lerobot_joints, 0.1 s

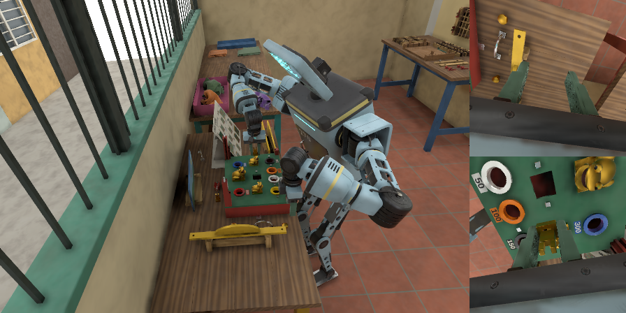R joints -39 140 59 136 -82 66 19, 332 -160 211, -1 1 -100, 94 -34 -1, 26. L joints 106 67 -66 120 -83 107 35, 406 329 302, 0 0 -100, 33 95 0, 51. Torso joints 444. Base. Camera 800 962 1065, -24 -78 -58, -93 36 -8
{"right_j1.pos": -39.0, "right_j2.pos": 140.4, "right_j3.pos": 59.1, "right_j4.pos": 136.2, "right_j5.pos": -82.1, "right_j6.pos": 66.2, "right_j7.pos": 19.0, "right_grip.pos": 23, "left_j1.pos": 106.4, "left_j2.pos": 66.9, "left_j3.pos": -66.1, "left_j4.pos": 119.8, "left_j5.pos": -82.7, "left_j6.pos": 107.0, "left_j7.pos": 34.5, "left_grip.pos": 47, "t1.pos": 443.8, "forward.pos": 0.0, "left.pos": 0.0, "turn_left.pos": 0.0}

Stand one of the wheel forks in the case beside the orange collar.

{"right_j1.pos": -47.1, "right_j2.pos": 142.1, "right_j3.pos": 55.3, "right_j4.pos": 135.1, "right_j5.pos": -93.0, "right_j6.pos": 63.0, "right_j7.pos": 23.0, "right_grip.pos": 0, "left_j1.pos": 105.7, "left_j2.pos": 66.9, "left_j3.pos": -66.5, "left_j4.pos": 119.8, "left_j5.pos": -83.1, "left_j6.pos": 106.4, "left_j7.pos": 34.3, "left_grip.pos": 47, "t1.pos": 447.1, "forward.pos": -0.1, "left.pos": 0.0, "turn_left.pos": 0.0}
